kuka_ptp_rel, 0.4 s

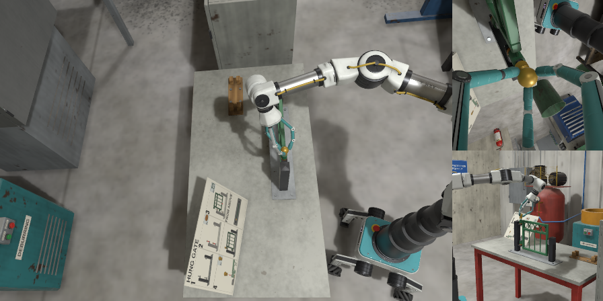R joints 97 11 -106 48 135 -97 -126, 616 -36 329, -45 29 -84, -82 24 52, 26, tips 0 -20 199, 17 10 199, -16 10 199. Torso joints 469. Base. Camera 480 508 1554, 26 -35 -90, -92 -37 -13

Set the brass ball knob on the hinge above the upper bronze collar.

PTP_REL {A1 -0.15, A2 -0.27, A3 0.10, A4 -0.64, A5 -0.11, A6 -0.25, A7 -0.24}
GRIP(33.5)
SET_thumb({thumb_x 0.0, thumb_y -19.0, thumb_z 5.0})
SET_index({index_x 23.5, index_y 13.7, index_z 8.2})
SET_middle({middle_x -24.1, middle_y 13.2, middle_z 8.1})
